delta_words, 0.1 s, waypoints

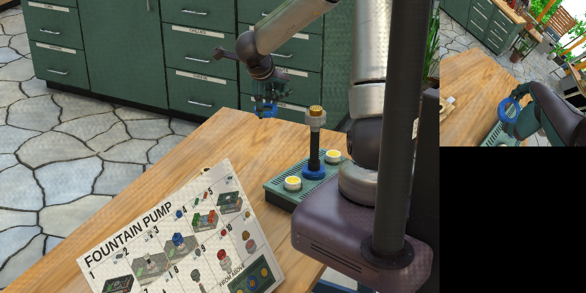R 83 782 1530, -1 100 0, 45 0 89, 50, tips 15 15 124, 25 80 125, 7 80 125, -9 34 68, -19 34 61. Base. Camera 1017, -2 50 86, 100 4 0

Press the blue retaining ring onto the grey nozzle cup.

R right 29 up 33 near 9 cw 1 close 15t507555474i496467491m499470490r500500499l502500501
